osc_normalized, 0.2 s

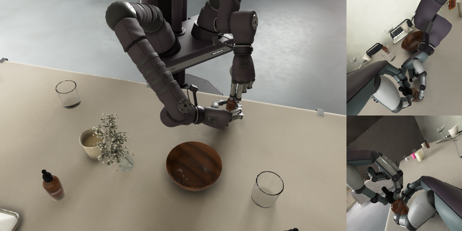R 582 -137 43, -35 87 -36, 92 38 1, 28, tips 17 17 140, 23 61 141, 7 60 141, -9 37 57, -23 36 52. L 577 -133 91, 0 1 -100, -83 56 1, 16, tips 15 -25 140, 23 -56 140, 6 -57 140, -9 -36 58, -23 -35 52. Camera 1112 -700 791, -59 35 -73, 51 86 -1

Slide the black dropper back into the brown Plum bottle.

[0.000, 0.001, 0.000, 0.000, 0.000, 0.000, 0.77, 0.000, 0.000, 0.000, 0.000, 0.000, 0.000, 0.000, 0.000, 0.000, 0.000, 0.000, 0.000, 0.000, 0.000, 0.000, 0.000, -0.001, 0.001, 0.002, -0.014, -0.403, 0.97, 0.000, -0.006, -0.006, 0.000, 0.006, -0.001, 0.000, 0.006, -0.005, 0.000, 0.000, 0.000, 0.000, 0.000, 0.000]
